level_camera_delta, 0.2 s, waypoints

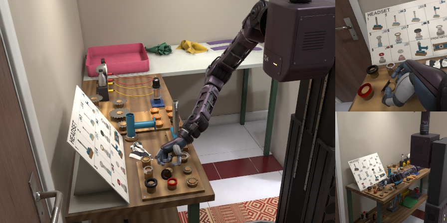R -25 709 945, -10 63 -77, -99 1 14, 15, tips 14 20 90, 14 58 92, 6 37 62, -8 34 55, -18 33 50. Base. Camera 1557, -2 46 89, 100 4 0

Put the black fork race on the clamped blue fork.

R500491501504510499514t498490501i499511500m500499500r500500500l500500500
